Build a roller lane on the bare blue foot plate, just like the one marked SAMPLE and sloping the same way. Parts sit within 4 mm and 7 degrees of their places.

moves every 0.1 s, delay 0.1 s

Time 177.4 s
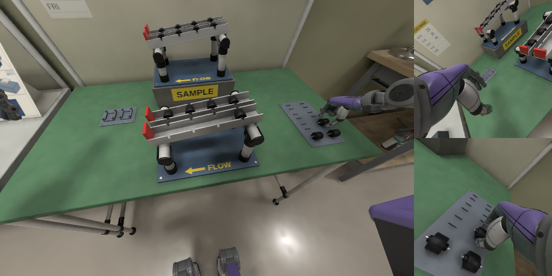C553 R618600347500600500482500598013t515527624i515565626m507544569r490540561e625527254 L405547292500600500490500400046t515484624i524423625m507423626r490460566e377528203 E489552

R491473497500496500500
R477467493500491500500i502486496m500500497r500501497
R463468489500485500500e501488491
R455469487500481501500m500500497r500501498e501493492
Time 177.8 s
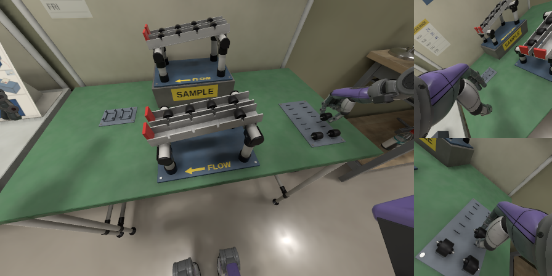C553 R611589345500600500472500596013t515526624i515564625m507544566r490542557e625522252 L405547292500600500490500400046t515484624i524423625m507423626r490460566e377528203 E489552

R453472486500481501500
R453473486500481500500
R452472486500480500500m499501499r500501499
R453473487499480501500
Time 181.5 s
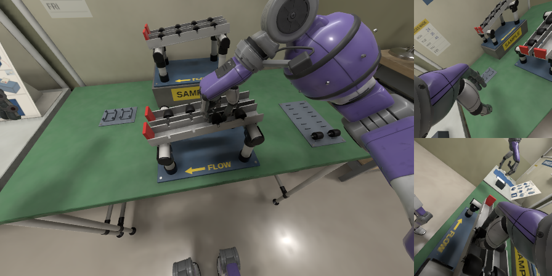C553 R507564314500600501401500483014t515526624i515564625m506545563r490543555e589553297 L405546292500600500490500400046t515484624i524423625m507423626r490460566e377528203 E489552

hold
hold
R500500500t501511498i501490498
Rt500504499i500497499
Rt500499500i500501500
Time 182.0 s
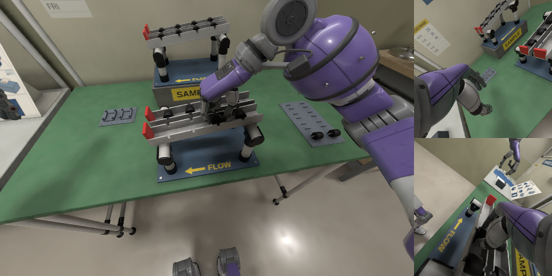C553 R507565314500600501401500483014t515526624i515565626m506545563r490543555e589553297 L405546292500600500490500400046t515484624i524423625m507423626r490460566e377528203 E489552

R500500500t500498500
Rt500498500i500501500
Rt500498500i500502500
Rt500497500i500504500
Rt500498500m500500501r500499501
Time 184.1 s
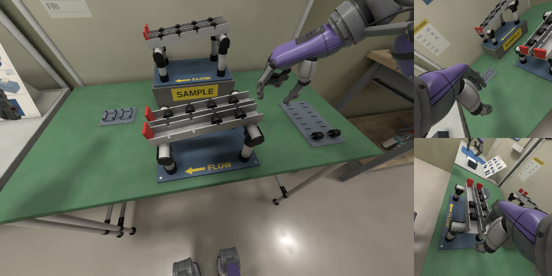C553 R544552320500600501406500533028t515517624i515576626m506543574r490540566e615541276 L405546292500600500490500400046t515484624i524423625m507423626r490460566e377528203 E489552

R548513508500518500500
R548519508500519500500e516446446
R548524508500519500500e508450452
R549525507500519500500
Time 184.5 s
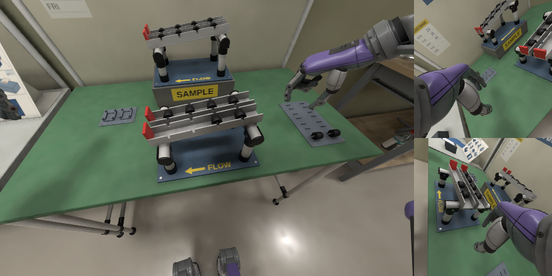C553 R564559324500600501418500558028t515517624i515576626m506543574r490540566e625523253 L404546292500600500490500400046t515484624i524423625m507423626r490460566e377528203 E489552

R549526507500519500500
R549526508500519500500
R547526507500518499500
R546526507500518499500
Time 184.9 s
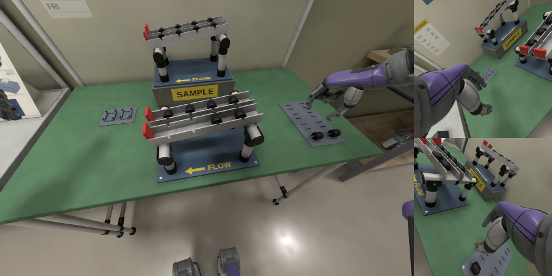C553 R585570327500600500438500578028t515517624i515576626m506543574r490540566e625511241 L405546292500600500490500400046t515484624i524423625m507423626r490460566e377528203 E489552

R548526507500519500500
R548526508500519500500
R547526508500519499500
R543526507500518499500
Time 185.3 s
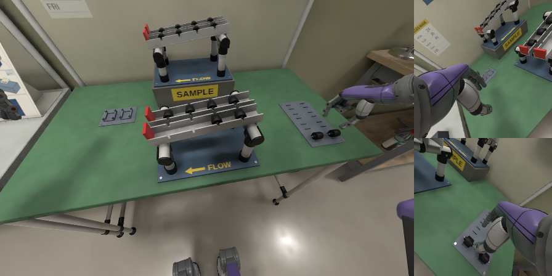C553 R606581330500600500462500592028t515517624i515576626m506543574r490540566e625509239 L405546292500600500490500400046t515484624i524423625m507423626r490460566e377528203 E489552

R537523506500515500500
R525518504500510500500
R513513502500505499500
R505506501
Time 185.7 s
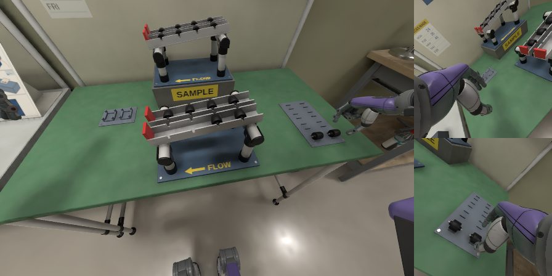C553 R620590332499600499481500598028t515517624i515576626m506543574r490540566e625512241 L404546292500600500490500400046t515484624i524423625m507423626r490460566e377528203 E489552

hold
hold
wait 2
R500506500500501500500t500505500i500494500
R500513500
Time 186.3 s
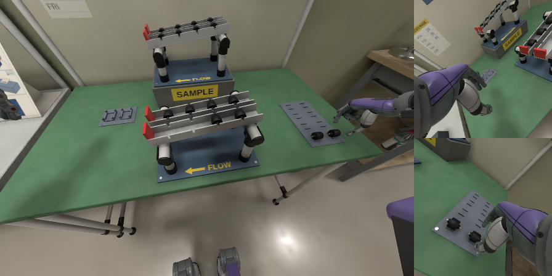C553 R620591332500600500481500598028t515517624i515576626m506543574r490540566e625512242 L405546292500600500490500400046t515484624i524423625m507423626r490460566e377528203 E489552

R500517500t500505500i500493500
R500517500t500504500i500493500
R500513500t500504500i500493500
R499509500t500504500i500493500
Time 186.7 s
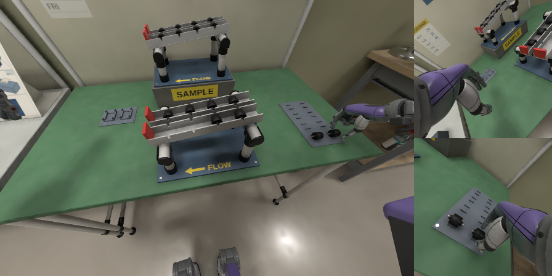C553 R621597332500600500482500598018t515523625i515568626m506543574r490540566e625514244 L405546292500600500490500400046t515484624i524423625m507423626r490460566e377528203 E489552

R499505500t500505500i500498499
R500502499t500501500i501495499
Rt500506498i501490497m500500499r500500499
Rt501510497i502485496m500500497r500500497
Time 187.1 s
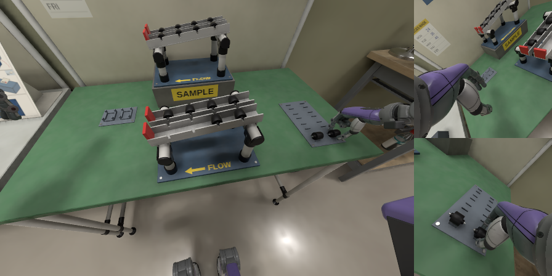C553 R620600332500600500482500598014t515526625i515566626m506543574r490540566e626515244 L405546292500600500490500400046t515484624i524423625m507423626r490460566e377528203 E489552

Rt501513497i502483495
Rm500500497r500500497
R500498499m500500497r500500497
R498486499m500500497
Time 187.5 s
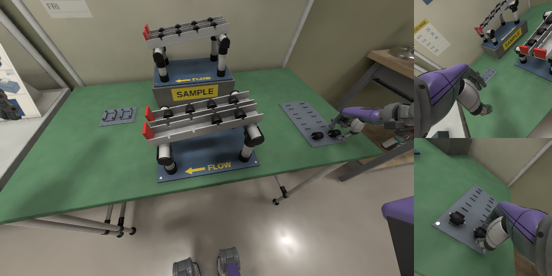C553 R620600332500600500482500598013t515527624i515565626m506544571r490540563e626515244 L405546292500600500490500400046t515484624i524423625m507423626r490460566e377528203 E489552

R494472499500498500500m500500497r500500497
R481465497501493500500
R466464495501488500500i502486496m500500497r500501497
R457468493500485500500
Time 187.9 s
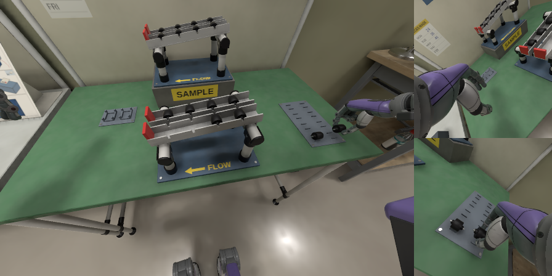C553 R616590331500600500477500597013t515526625i515564626m506544568r490541559e625511241 L405546292500600500490500400046t515484624i524423625m507423626r490460566e377528203 E489552

R453472493499483501500m500500497r500501498
R452474493499483501500
R451474493500483501500
R449473492500482501500m500501498r500501499
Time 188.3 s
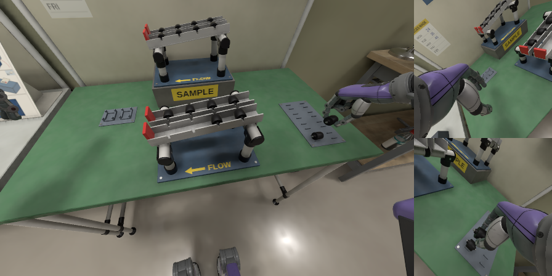C553 R597577328501600500455500589013t515526625i515564626m506544564r490542557e624508238 L405546292500600500490500400046t515484624i524423625m507423626r490460566e377528203 E489552

R449473492500482501500
R451474492500482500500
R451474493499483501500
R450474493499483501500
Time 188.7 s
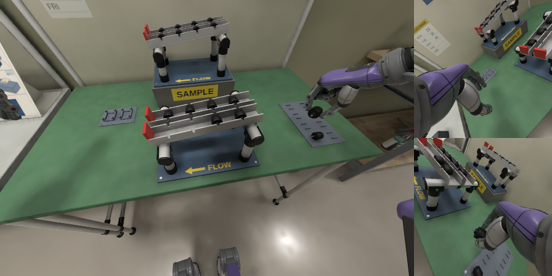C553 R576566325501600501433500574014t515526625i515564626m507545563r490543556e625510242 L405546292500600500490500400046t515484624i524423625m507423626r490460566e377528204 E489552

R449474492500482501500
R452476492500483501500e488564556
R452478493499483500500e475566567
R448483493500482500500e463550568
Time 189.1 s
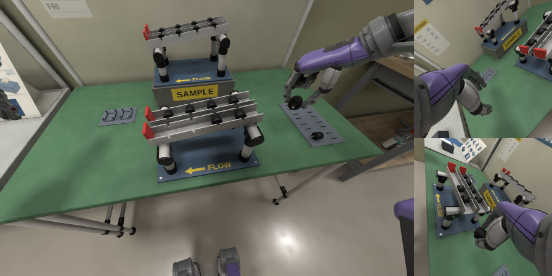C553 R554554321500600500416500555014t515526625i515564626m507545562r490543556e624529259 L405546292500600500490500400046t515484624i524423625m507423626r490460566e377528204 E489552

R445490492500481500500e460530559
R445497491500480500500
R444499490500480500500
R446500491499481500500
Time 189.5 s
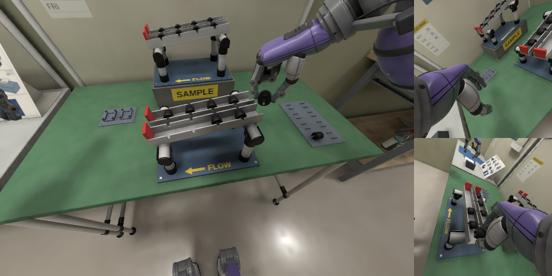C553 R531550318500600500404500529014t515526625i515564626m507545562r490543556e607545285 L405546292500600500490500400046t515484624i524423625m507423626r490460566e377528204 E489552

R446502491499481500500
R445504491500480501500
R446507491500481501500
R454517492500484501500
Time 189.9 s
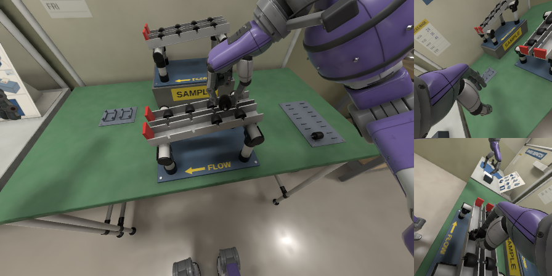C553 R508550314501600500400501500014t515526625i515564626m507545562r490543556e586548301 L405546292500600500490500400046t515484624i524423625m507423626r490460566e377528203 E489552

R463525494500487501500
R480525497500493501500
R494520499
R499511499
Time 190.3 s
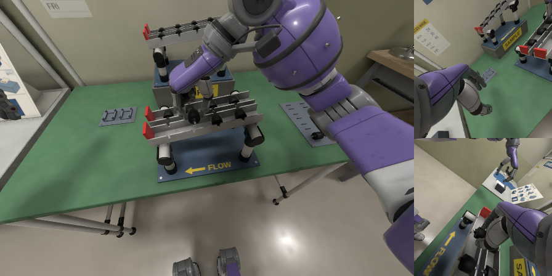C553 R492559311500600499402500481014t515526625i515564626m507545562r490543556e573553305 L405546292500600500490500400046t515484624i524423625m507423626r490460566e378528203 E489552

R500504500
hold
hold
R501500500501500500500
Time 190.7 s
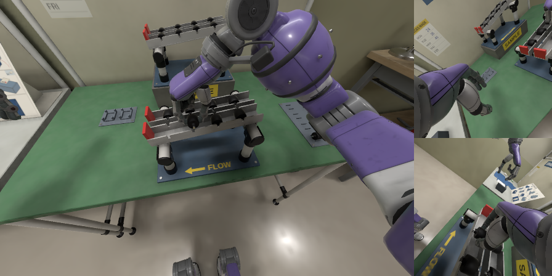C553 R492562311500600500402500481014t515526625i515564626m507545562r490543556e574555304 L405546292500600500490500400046t515484624i524423625m507423626r490460566e377528203 E489552

R500501500502501500500
R499503501502501500500
R499504501502501500500
R499504501
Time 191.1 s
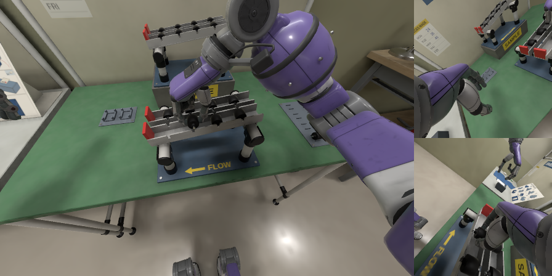C553 R491563311500600502402500482014t515526625i515564626m507545562r490543556e574556304 L405546292500600500490500400046t515484624i524423625m507423626r490460566e377528203 E489552

R499504501
R500505501
R500505500
R500505500
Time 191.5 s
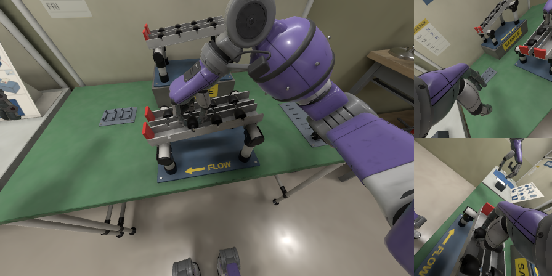C553 R491565312500600503402500483014t515526625i515564626m507545562r490543556e574557304 L405546292500600500490500400046t515484624i524423625m507423626r490460566e377528203 E489552

R500505500t502514496
R501504500
hold
R500501500
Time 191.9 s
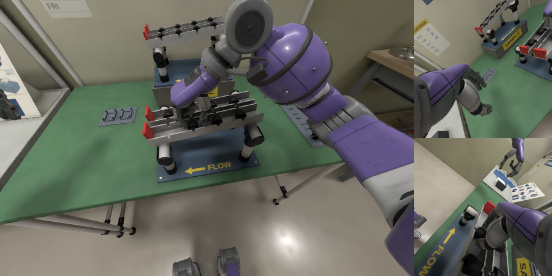C553 R491567312500600503401500483014t515526624i515564626m507545562r490543556e575558303 L405546292500600500490500400046t515484624i524423625m507423626r490460566e377528203 E489552

hold
hold
hold
Rt501510498i502490498
R500499500t500503499i500496499
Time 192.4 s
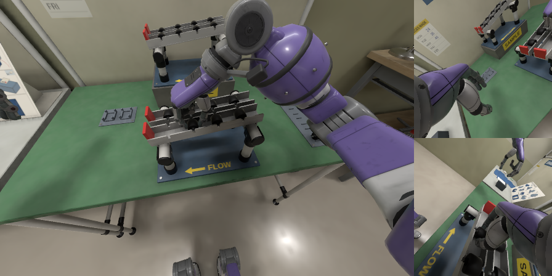C553 R491567312500600503402500483014t515526624i515564626m507545562r490543556e575558303 L405546292500600500490500400046t515484624i524423625m507423626r490460566e377528203 E489552

Rt500499500i500501500
Rt500499500
Rt500498500i500502500
Rt500498500i500502500
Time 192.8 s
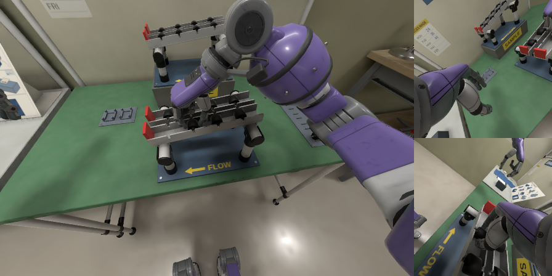C553 R491567312500600503402500483016t515524624i515566626m507545562r490543556e575558303 L405546292500600500490500400046t515484624i524423625m507423626r490460566e377528203 E489552

Rt500496500i500504500
Rt500498500i500504500m500499503r500499503
Rt500501500m500499506r500498506
Rt500501500i500501499m500500506r500497506
